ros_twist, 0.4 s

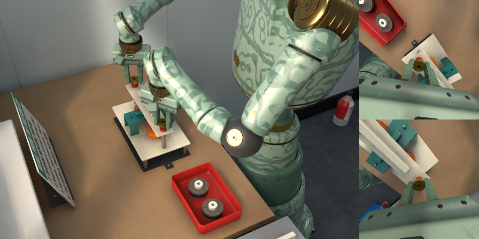R 437 -115 158, 0 0 -100, 98 -20 -1, 29. L 367 93 159, 0 -1 -100, 83 -55 0, 27. Base. Camera 440 1019 1059, -9 -72 -69, -99 13 0

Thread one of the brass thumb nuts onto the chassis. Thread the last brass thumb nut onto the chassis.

right_twist: {linear: {x: 0.001, y: 0.000, z: -0.011}, angular: {x: 0.00, y: 0.00, z: -0.09}}
right_gripper: {position: 0.019}
left_twist: {linear: {x: 0.000, y: 0.001, z: -0.012}, angular: {x: 0.00, y: 0.00, z: -0.09}}
left_gripper: {position: 0.000}
cmd_vel: {linear: {x: 0.000, y: 0.000}, angular: {z: 0.000}}
